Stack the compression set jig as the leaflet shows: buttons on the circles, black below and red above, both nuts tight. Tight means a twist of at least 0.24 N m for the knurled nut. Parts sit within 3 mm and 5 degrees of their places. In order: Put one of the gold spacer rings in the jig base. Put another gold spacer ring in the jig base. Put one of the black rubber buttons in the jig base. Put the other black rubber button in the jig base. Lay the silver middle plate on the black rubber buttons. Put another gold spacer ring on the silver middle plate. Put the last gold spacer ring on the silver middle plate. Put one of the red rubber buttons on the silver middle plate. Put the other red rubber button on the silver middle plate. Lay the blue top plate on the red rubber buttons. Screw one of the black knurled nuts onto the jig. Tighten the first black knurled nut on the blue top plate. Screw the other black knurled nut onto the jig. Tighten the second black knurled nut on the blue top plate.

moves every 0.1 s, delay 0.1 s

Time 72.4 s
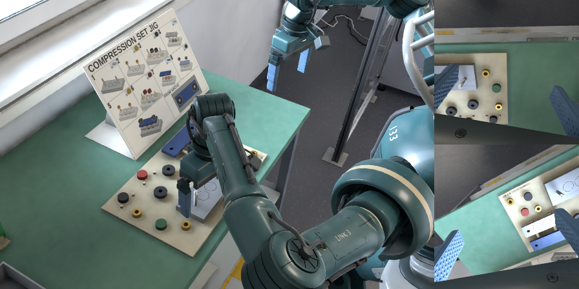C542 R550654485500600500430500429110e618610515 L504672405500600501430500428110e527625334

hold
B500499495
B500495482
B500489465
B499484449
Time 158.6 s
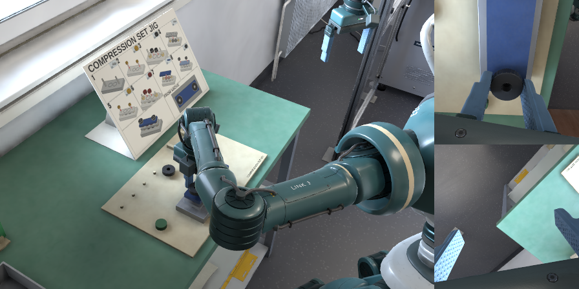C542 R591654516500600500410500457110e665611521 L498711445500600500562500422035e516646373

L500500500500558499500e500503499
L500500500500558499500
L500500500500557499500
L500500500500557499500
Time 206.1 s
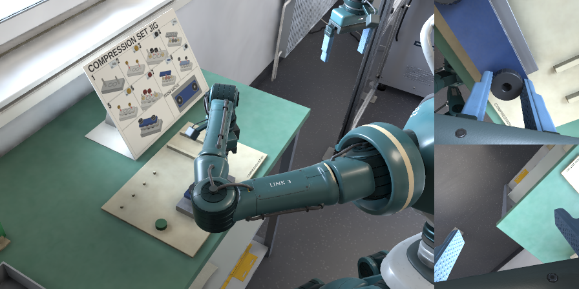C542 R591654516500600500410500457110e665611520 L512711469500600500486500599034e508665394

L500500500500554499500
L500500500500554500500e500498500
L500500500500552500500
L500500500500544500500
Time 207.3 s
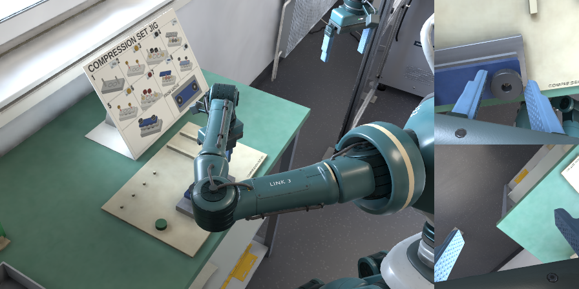C542 R591654516500600500410500457110e665610521 L512711469500600500580500560055e508664395

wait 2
L500498500
L500489500
L501478500
L503469499
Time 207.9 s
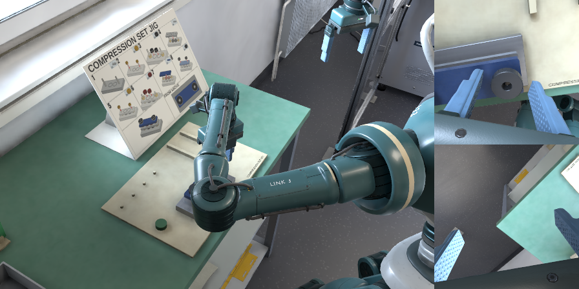C542 R591654516500600500410500457110e665610521 L512708469500600500580500560055e507664395

L506466496
L512466493
L516470490
L517476490
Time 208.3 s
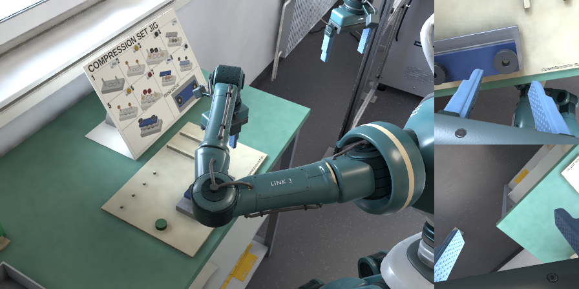C542 R591654516500600500410500457110e665610521 L515695467500600500580500560055e507661395

L515484491
L509492495
hold
L500500500
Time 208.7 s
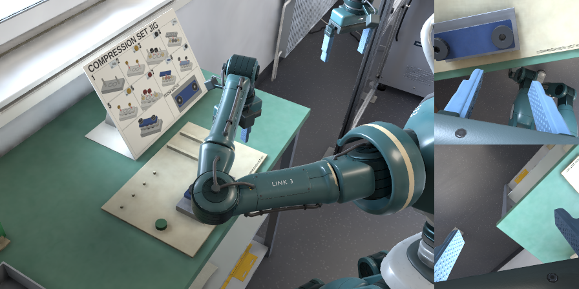C542 R591654516500600500410500457110e665610521 L520689464499600500580500560055e507660395

hold
hold
hold
hold
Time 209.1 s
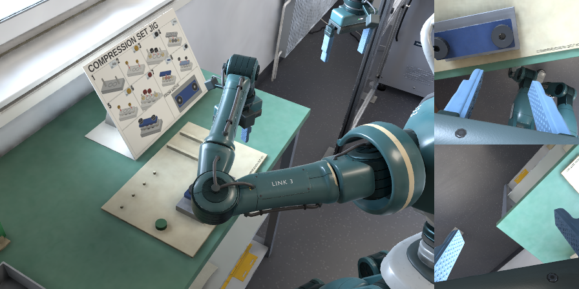C542 R591654516500600500410500457110e665610521 L520689464500600500580500560055e507660395

hold
hold
hold
hold
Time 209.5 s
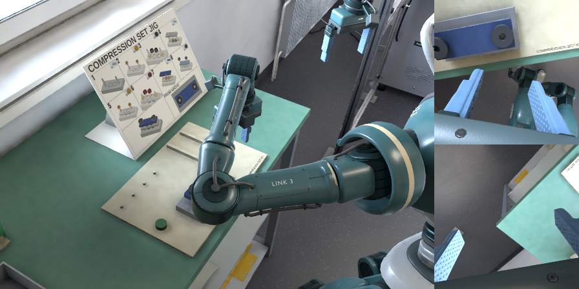C542 R591654516500600500410500457110e665610521 L520689464500600500580500560055e507660395

done
